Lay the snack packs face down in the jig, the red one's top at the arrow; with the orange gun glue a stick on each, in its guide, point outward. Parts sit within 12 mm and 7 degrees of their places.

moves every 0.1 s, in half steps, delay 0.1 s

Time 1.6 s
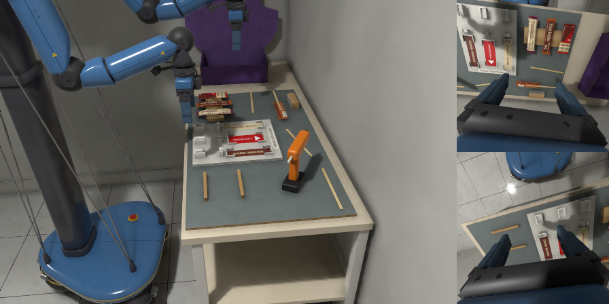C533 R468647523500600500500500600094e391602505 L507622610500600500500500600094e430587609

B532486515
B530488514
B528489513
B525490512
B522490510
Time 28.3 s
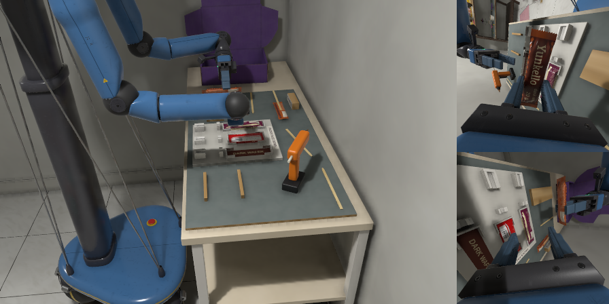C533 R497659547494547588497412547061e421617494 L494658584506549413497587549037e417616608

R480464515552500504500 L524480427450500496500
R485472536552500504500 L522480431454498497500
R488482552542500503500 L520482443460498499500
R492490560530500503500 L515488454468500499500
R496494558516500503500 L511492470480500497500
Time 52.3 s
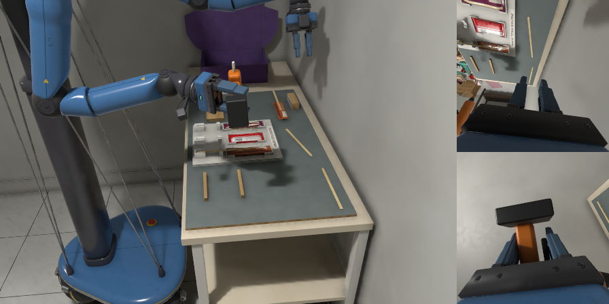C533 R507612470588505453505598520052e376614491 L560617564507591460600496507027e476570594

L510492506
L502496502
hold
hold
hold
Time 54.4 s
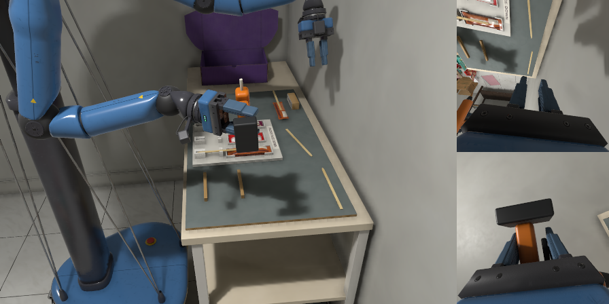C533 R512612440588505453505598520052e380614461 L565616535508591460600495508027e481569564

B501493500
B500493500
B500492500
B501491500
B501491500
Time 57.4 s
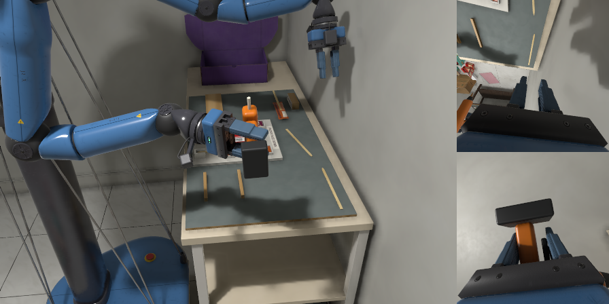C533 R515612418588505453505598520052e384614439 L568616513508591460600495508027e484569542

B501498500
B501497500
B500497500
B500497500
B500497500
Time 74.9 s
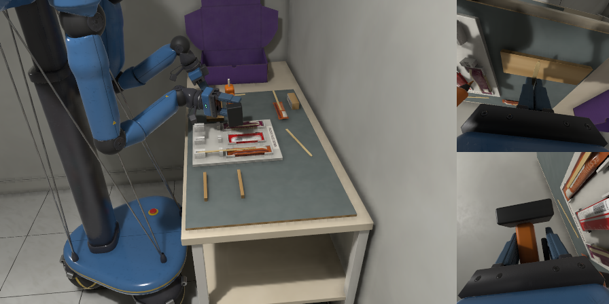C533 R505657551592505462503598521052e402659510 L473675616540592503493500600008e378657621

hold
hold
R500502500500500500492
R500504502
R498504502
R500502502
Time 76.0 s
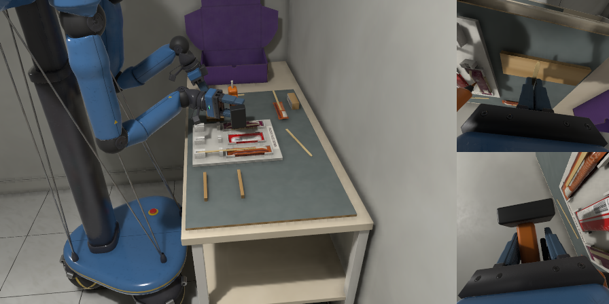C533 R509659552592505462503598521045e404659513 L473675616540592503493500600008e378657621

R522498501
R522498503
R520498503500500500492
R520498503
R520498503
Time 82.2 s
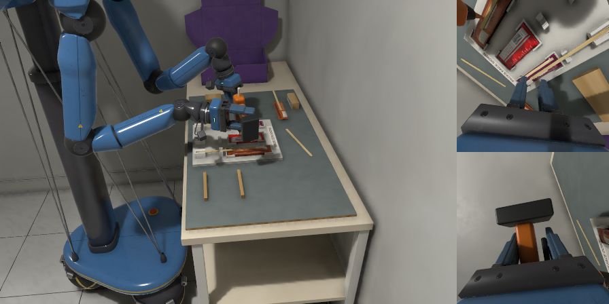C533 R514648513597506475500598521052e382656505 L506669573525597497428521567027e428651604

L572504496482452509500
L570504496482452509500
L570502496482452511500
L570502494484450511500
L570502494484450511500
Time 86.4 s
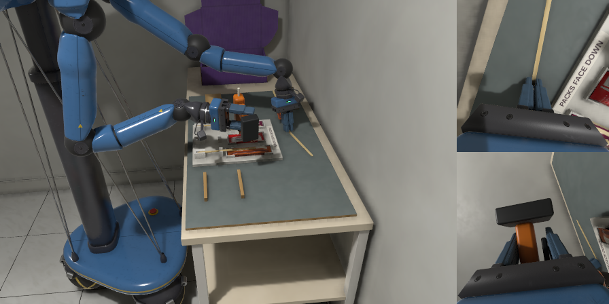C533 R514648513597506475500598521052e382655505 L549693570511598482405505468008e467619601

R498454500e500458500 L500454500e498460500
R498446500e500458500 L498446500e496466502
R498450500e500460500 L498452500e496466502
R500460500e500460500 L500460500e498462500
R500464500e498460500 L500464500e500460500
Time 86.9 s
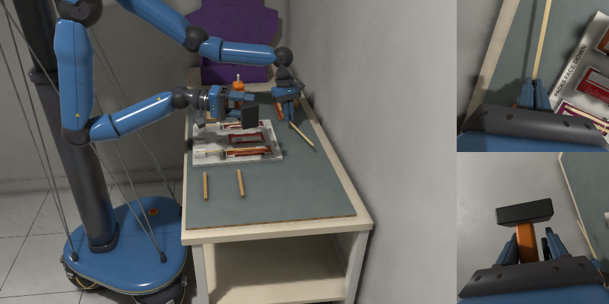C533 R514636513597506475500598521052e382646505 L549681570511598482405505468008e466611601

R500462500e500460500 L500462500e500462500
R498460500e500460500 L498460500e498462502
R498460502500500498500e500460500 L498460500e500462500
R498464502e498460500 L500466500e502460500
R500478500e498466500 L500480500e502462500
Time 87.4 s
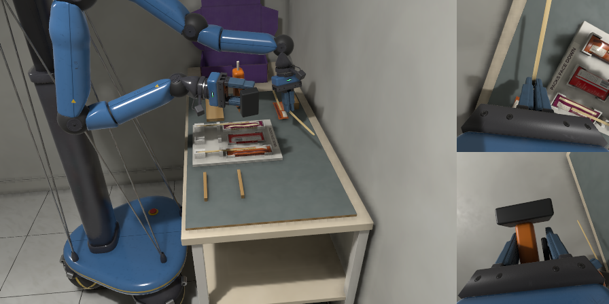C533 R514625514597505475500598521052e382633505 L549670570511598482405505468008e467598601

Le502480500
hold
hold
hold
hold
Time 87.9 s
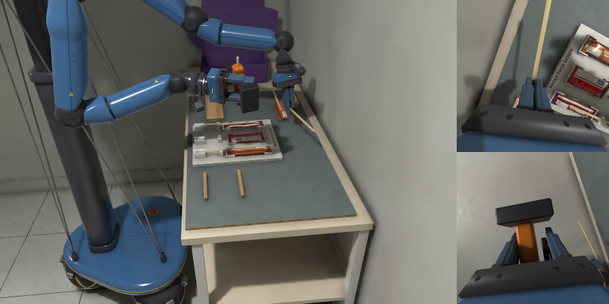C533 R514624513597505475500598521052e381631505 L549669570511598482405505468008e467595601

L494498502500506500500
L490500502500514500500
L484502503500524500500
L476504505500534500500
L468504507500544502500
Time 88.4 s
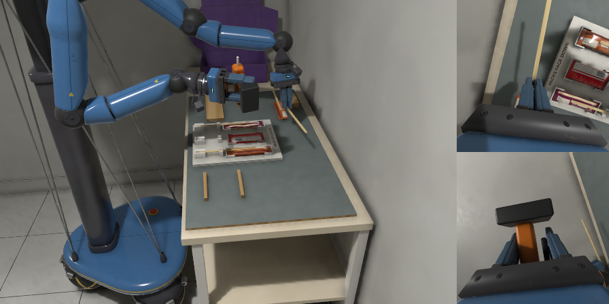C533 R514623513597505475500598521052e381631505 L546669571508598481401505485008e465598602

L464506509500550502500
L464506509500552502500
R498500502 L462508509502552502500
R496506504 L464506509502552502500
R492516508500502500500 L464506509500552502500
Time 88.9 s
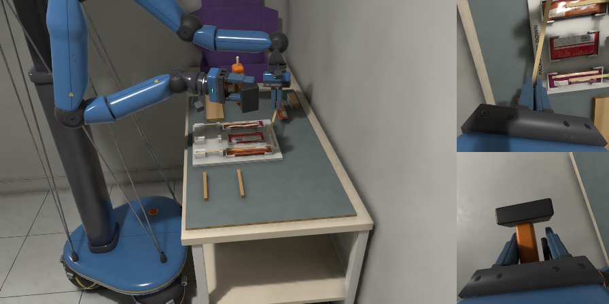C533 R514624514597505475500598521052e381631505 L537671573498598480404503529008e462603603

R483536517500506500500 L464506509500552502500
R477554527500508500500 L464506511502552502500
R471566533500508500500 L464506511502552502500
R469574535500510500500 L466506511500552500500
R473578535500510500500 L464508511500552502500
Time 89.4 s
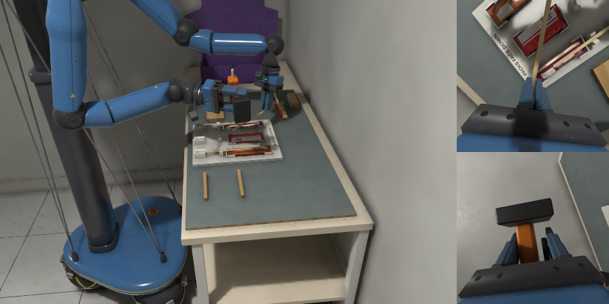C533 R507640521594505467502598521052e383631500 L526673576487598486434502575008e457608604

R477576533500510500500 L464508511502552502500
R483568527500508502500 L466506511502554502500
R491554522500504502500 L464506511502552502500
R496536514 L464506511500550502500
R498520508 L462508513500548502500
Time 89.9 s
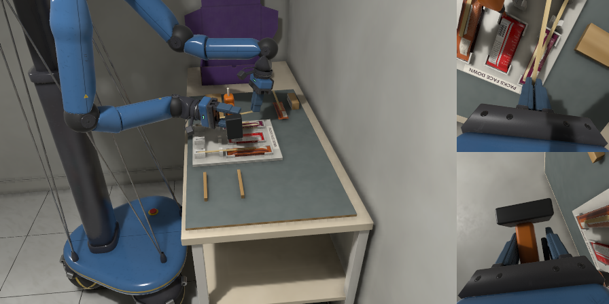C533 R504656528592505462503598520052e390632501 L516675579480598495477500597008e451613604

R498510504 L464508511502532502500
L468506509500514500500
L476504507500504500500
L484502503
R500498500 L494500502
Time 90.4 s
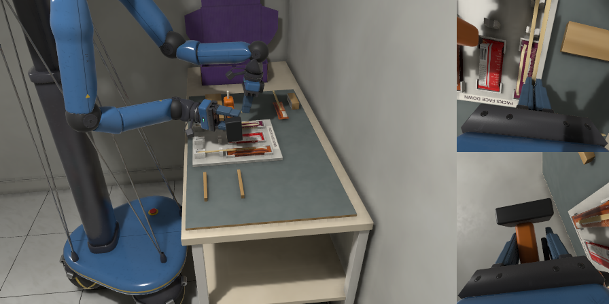C533 R503658528592505462503598521052e391632501 L509677582479598499493500600008e444618605

hold
L500500500
hold
R500498500500502500492
R502502500
R502506502
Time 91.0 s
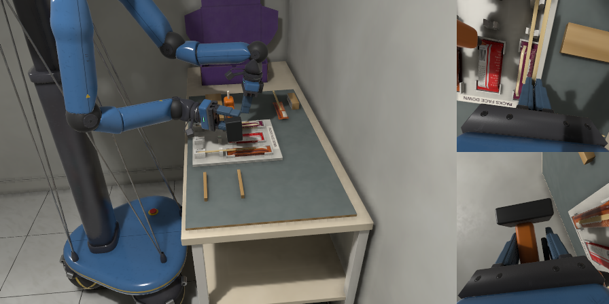C533 R504658528592505461503598521052e391633501 L509677582479598499493500600008e444618605

R502506502
R502504500
R510502500500500500492
R520498503
R526498503
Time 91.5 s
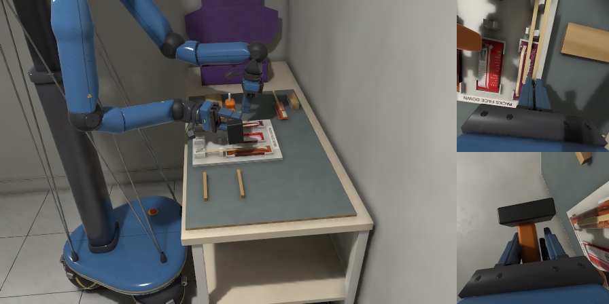C533 R506660529592505461503598521046e393633503 L509677582479598499493500600008e444618605

R526498503
R524498505500498500492
R522498503
R512498502
hold
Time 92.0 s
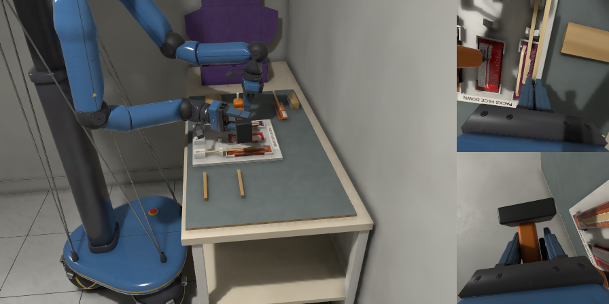C533 R512659529592505462503598521044e396634507 L509677582479598499493500600008e444618605

R500498500500500500492
hold
R500498500500500500509
hold
R502498500
R502496500
R502494500500500500509
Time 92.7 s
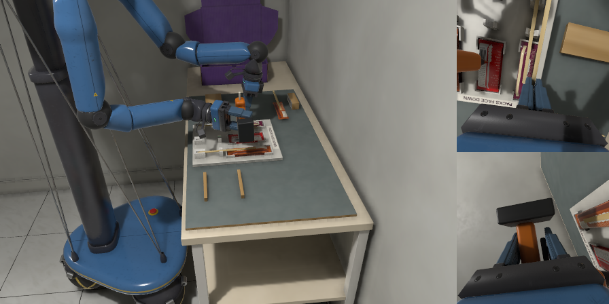C533 R513659529592505462503598521048e396634507 L509677582479598499493500600008e444618605

hold
R500496500500500500509
hold
R500496500500500498509
hold
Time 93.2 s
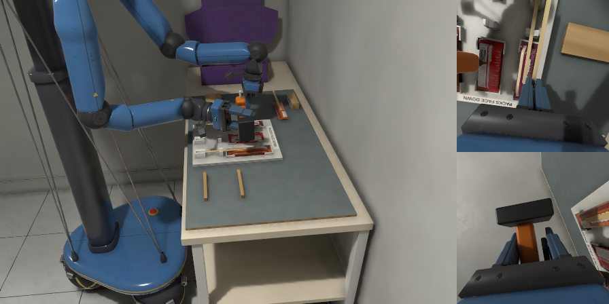C533 R513659529592505462503598521052e396634507 L509677582479598499493500600008e444618605

R498496500500500500509
hold
hold
R500488500
R502476498
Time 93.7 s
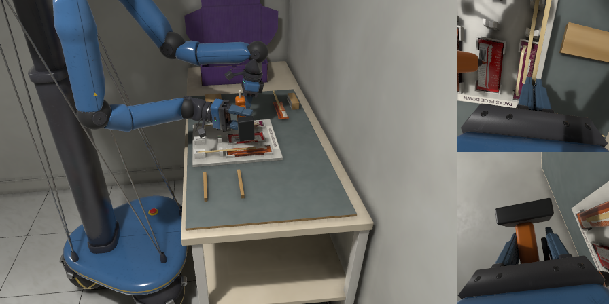C533 R513657529592505462503598521052e396634507 L509677582479598499493500600008e444618605

R513466482506504498500
R525464465516506497500
R535478453530510495500
R542498447542514493500 L500498498
R544510447548516494500 L500498490
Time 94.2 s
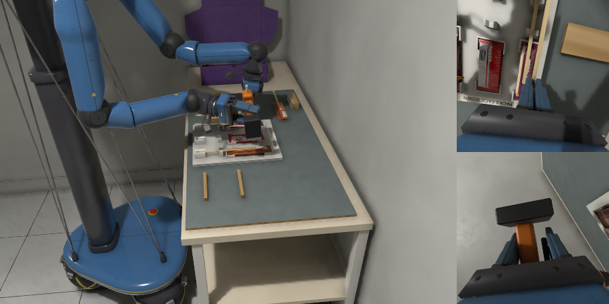C533 R521652520590511457509591541052e398634509 L509677582479598499493500600008e444618605

R542516447550516494500 L501500480
R540518449548518494500 L503500460
R542516449548518494500 L504498440
R542518449550516494500 L506498426
R542518451550516494500 L507502418
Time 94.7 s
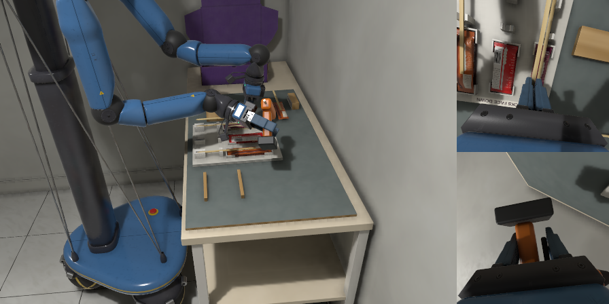C533 R533657505584527452523562575052e407634513 L510677569479598499493500600008e448614599

R542520451548516494500 L507512420
R539520453548516494500 L506524432
R537524455548516494500 L503528460
R537532457548516494500 L501526484
R533544463546516493500 L498522498
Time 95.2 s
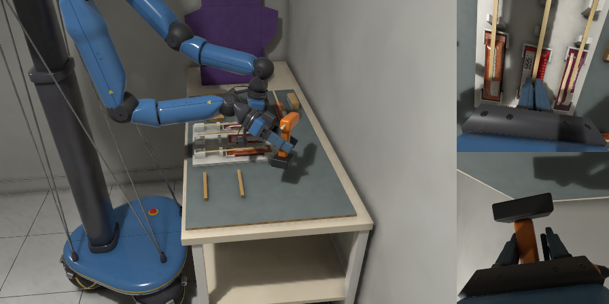C533 R544664492579543456539520590052e418633513 L511683554479598499493499600008e454605589

R527554471540514495500 L500514500
R517554483524508497500 L500512502
R504542494510502498500 L500512502
R498528500 L498508500
R498518502 L498502500
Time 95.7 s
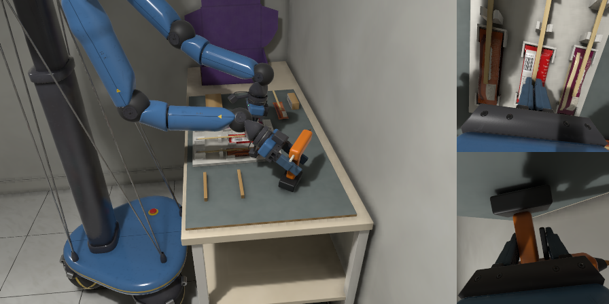C533 R549677487577549460546500589052e425631512 L511687554479598499493500600008e456603589

R496520502 L500502500
R498522500
R502516500
R502512498
L500500500
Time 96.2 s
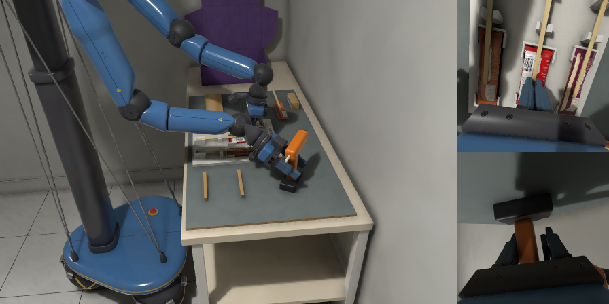C533 R548680488577549460546500589052e426631512 L511687554479598499493500600008e456603589

hold
hold
R500498500
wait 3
R500500500500500500525 L500500500500500500540
L500500500500500500540
L500500500500500500540
L500500500500500500540
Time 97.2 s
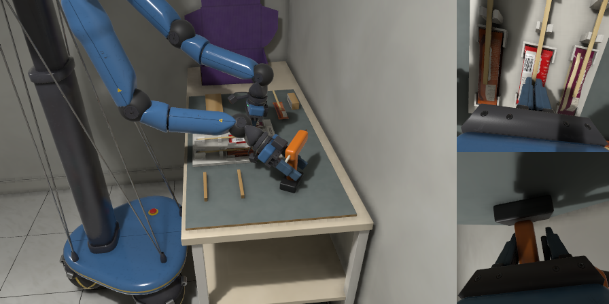C533 R548681488577550460546500589052e426631512 L511687554479598499493500600012e456603589

L500500500500500500537
hold
hold
hold
L500498500
R494496504 L500492500
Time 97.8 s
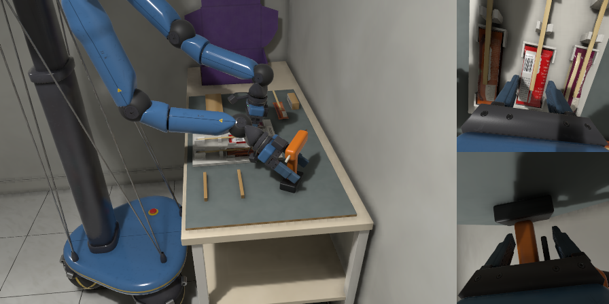C533 R548681488577550460546500589077e426631512 L511687554479598499493500600056e456603589

R484490509 L500484500
R465478517 L498464502
R449468524 L498442502
R441454530 L497430520
R439444530 L497426542
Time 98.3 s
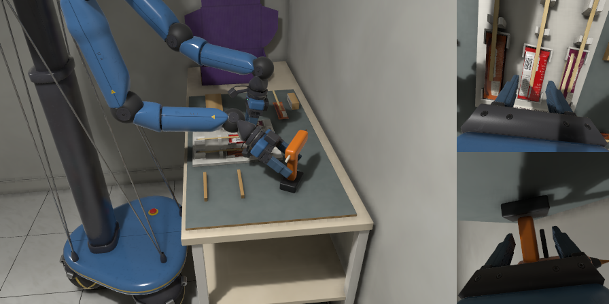C533 R540675492577550460546500589077e414633512 L511677555479598499493500600056e452608592

R451442526 L494446556500500500500
R467446519 L494474558500500498500
R482460509 L496492548
R490476506 L499496532500500502500
R496486502 L500498514
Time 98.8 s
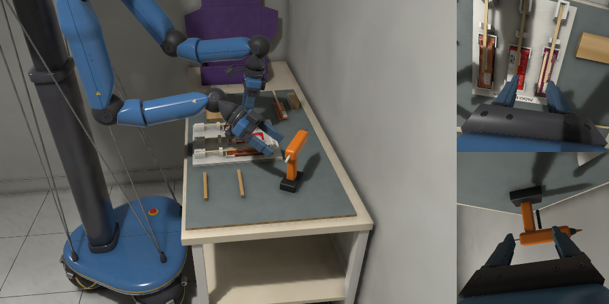C533 R529662497577550460546500589077e404634512 L510667568480598498492500600056e447614599

hold
L498500500502500502500
R498500500
hold
hold
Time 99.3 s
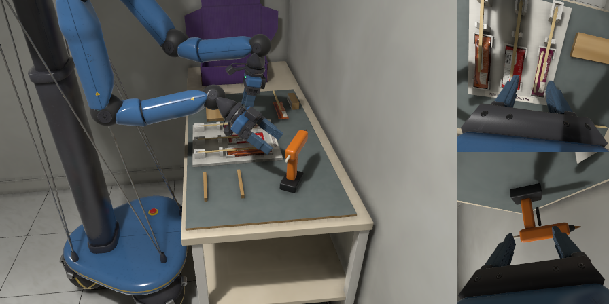C533 R529661498577550460546500589077e404634512 L510667569479598499493500600056e448614599

R500500500
hold
hold
hold
hold
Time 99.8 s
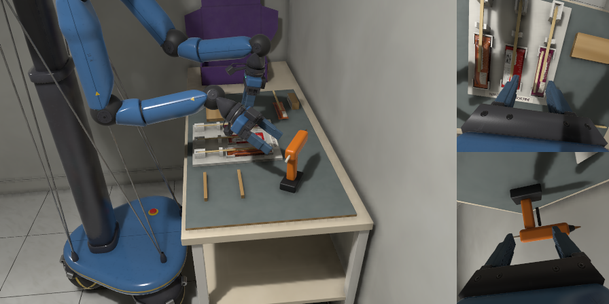C533 R529661498577550460546500589077e404634512 L510667569479598499493499600056e448614599

hold
hold
hold
hold
hold
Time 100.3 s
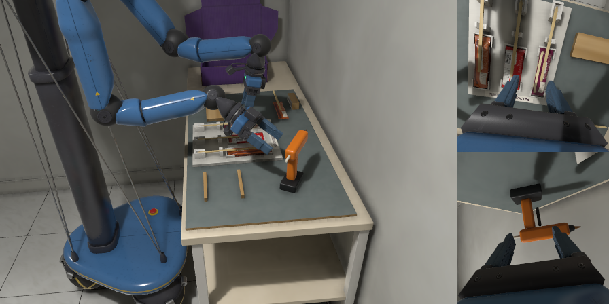C533 R529661498577550460546500589077e404634512 L510667569479598499493499600056e448614599

done
